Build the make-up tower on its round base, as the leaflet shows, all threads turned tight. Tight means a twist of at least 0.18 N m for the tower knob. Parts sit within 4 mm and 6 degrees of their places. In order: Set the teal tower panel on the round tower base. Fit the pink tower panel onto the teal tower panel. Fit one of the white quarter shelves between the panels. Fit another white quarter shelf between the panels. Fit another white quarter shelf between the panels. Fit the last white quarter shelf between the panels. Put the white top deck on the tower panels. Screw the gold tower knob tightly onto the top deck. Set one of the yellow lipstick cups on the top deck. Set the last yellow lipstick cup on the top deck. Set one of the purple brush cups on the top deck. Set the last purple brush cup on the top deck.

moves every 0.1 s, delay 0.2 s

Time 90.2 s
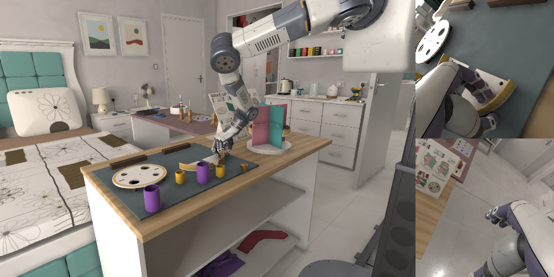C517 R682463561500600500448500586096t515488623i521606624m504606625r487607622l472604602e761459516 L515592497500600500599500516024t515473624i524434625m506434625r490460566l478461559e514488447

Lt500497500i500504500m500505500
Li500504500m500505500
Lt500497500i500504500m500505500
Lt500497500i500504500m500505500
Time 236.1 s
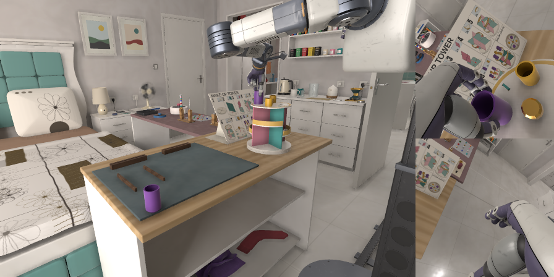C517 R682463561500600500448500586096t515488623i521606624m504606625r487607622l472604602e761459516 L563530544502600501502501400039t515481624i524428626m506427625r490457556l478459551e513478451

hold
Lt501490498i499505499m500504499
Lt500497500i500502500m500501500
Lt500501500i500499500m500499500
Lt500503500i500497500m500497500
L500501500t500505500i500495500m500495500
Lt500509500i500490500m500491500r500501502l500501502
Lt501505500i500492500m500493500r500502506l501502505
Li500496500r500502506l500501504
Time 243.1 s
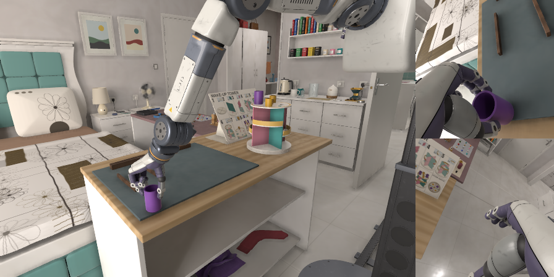C517 R682463561500600500448500586096t515488623i521606624m504606625r487607622l472604602e761459516 L458582398500600500588500452040t515482625i524427626m506428626r490459565l479461559e516463374

L500498500t501482496i499511498m500509498r500500497
L500496500l500500498
L499494500r500500497l500500498
L500492500
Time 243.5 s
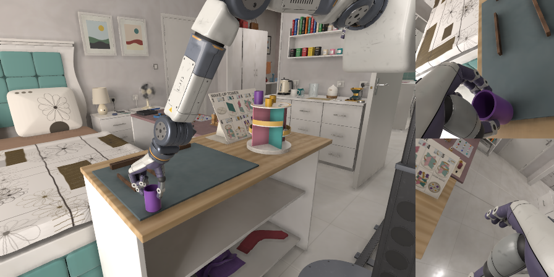C517 R682463561500600500448500586096t515488623i521606624m504606625r487607622l472604602e761459516 L458582398500600500588500452038t515480624i524427626m506428625r490460561l479461555e516463374

L500490500r500499497l500499498
L500489500
hold
L500497501t502482496r500499498l500499498
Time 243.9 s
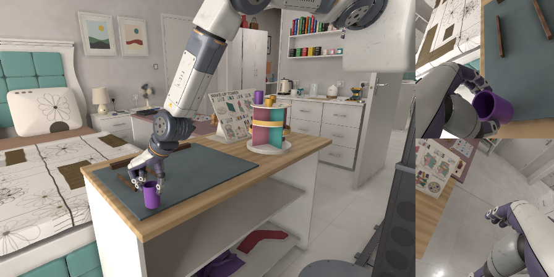C517 R682463561500600500448500586096t515488623i521606624m504606625r487607622l472604602e761459516 L458578398500600500588500452038t515480624i525427626m506428625r490459558l478460553e518461372

hold
hold
hold
L501490501500502500500
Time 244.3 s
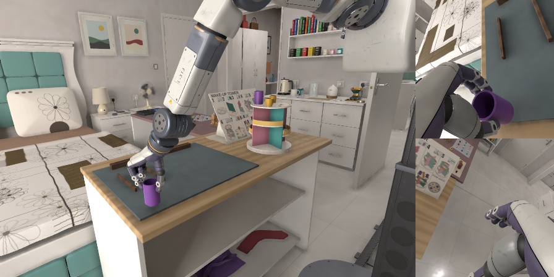C517 R682463561500600500448500586096t515488623i521606624m504606625r487607622l472604602e761459516 L458577398500600500588500452038t515480624i525427626m506428625r490458556l478459551e518460371

L502479505500503500500e510488485
L504467513500505500500e516484478
Re500500501 L509462523500506500500e521488474
L513459533500508500500e523493473
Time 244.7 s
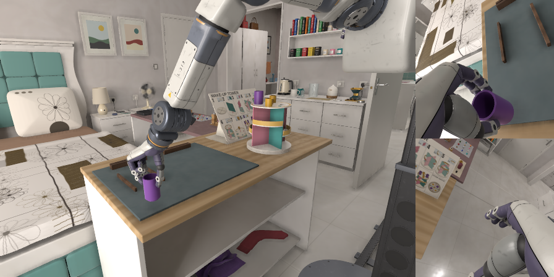C517 R682463561500600500448500586096t515488623i521606624m504606625r487607622l472604602e761459516 L458572400500600500586500450038t515480624i525427626m506428625r490458556l478459551e520457368

L517460542500508500500e519496479
L520463548500508500500e512495488
L523467550500509500500e505497496
L526471551500509500500e503500497
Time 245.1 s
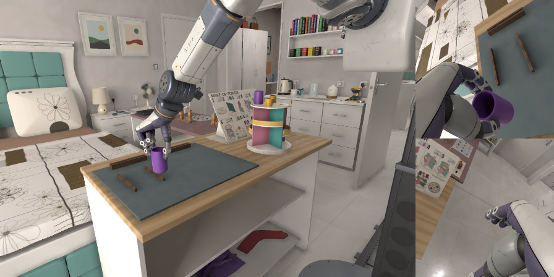C517 R682463561500600500448500586096t515488623i521606624m504606625r487607622l472604602e761458515 L464555414500600500581500441038t515480624i525427626m506428625r490458556l478459551e529454358

L528472552500509499500e499503501
L529474551500509499500e496503503
L532477551500510499500
L534478551501509500500
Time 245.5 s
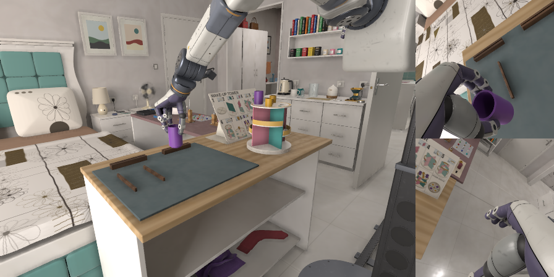C517 R682463561500600500448500586096t515488623i521606624m504606625r487607622l472604602e761458516 L474544434500600500573500432038t515480624i525427626m506428625r490458556l478459551e530453357

L536480550501509500500
L538480550500509500500
L538481548500509500500
L540482547500509500500
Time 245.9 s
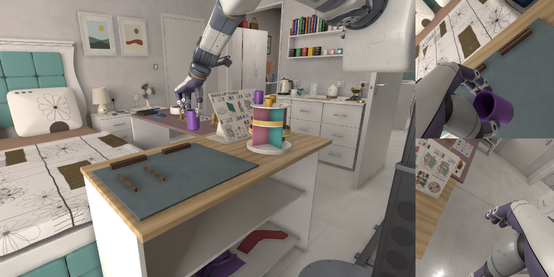C517 R682463561500600500448500586096t515488623i521606624m504606625r487607622l472604602e761459515 L488535454500600500563500423038t515480624i525427626m506428625r490458556l478459551e526455361

L541483546500509499500
L543483546500509499500
L543484545501509500500
L544484545501509500500
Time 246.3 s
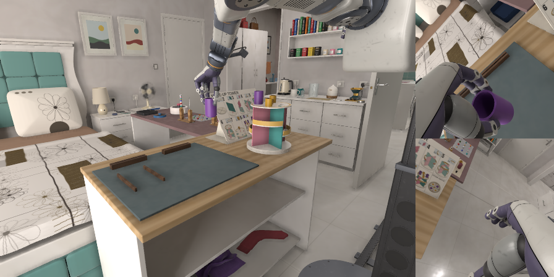C517 R682463561500600500448500586096t515488623i521606624m504606625r487607622l472604602e761459515 L504528473500600500553500415038t515480624i525427626m506428625r490458556l478459551e519458370

L545485544500509500500
L547486543500509499500e480506552
L547487541500509500500
L548487540500509500500
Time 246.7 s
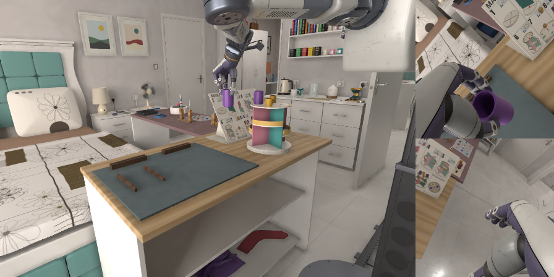C517 R682463561500600500448500586096t515488623i521606624m504606625r487607622l472604602e761459515 L522521491500600500542500409038t515480624i525427626m506428625r490458556l478459551e510463386

L550488539500509500500
L551489538500509500500e494501563
L553491537500509500500
L553493534500509500500
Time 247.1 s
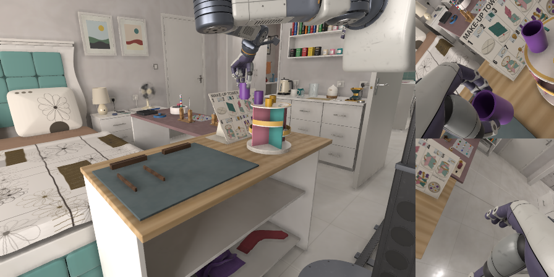C517 R682463561500600500448500586096t515488623i521606624m504606625r487607622l472604602e761458515 L542516507500600500531500405038t515480624i525427626m506428625r490458556l478459551e505464409

L555495533501509499500
L555498530501508499500
L556502528500508500500e519503561
L555507525500509500500e522504556
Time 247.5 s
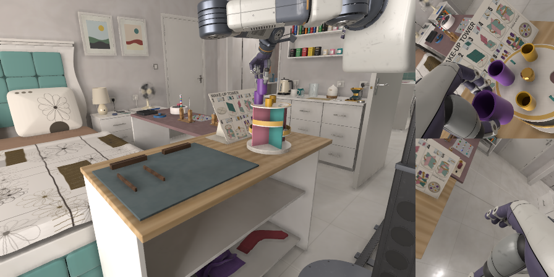C517 R682463561500600500448500586096t515488623i521606624m504606625r487607622l472604602e761459516 L564514520500600500519500402038t515480624i525427626m506428625r490458556l478459551e506465435

L552513522500509500500e525508550
L540520515501507500500e521514535
L527524509501505500500e514514521
L514524504500504499500e508515509
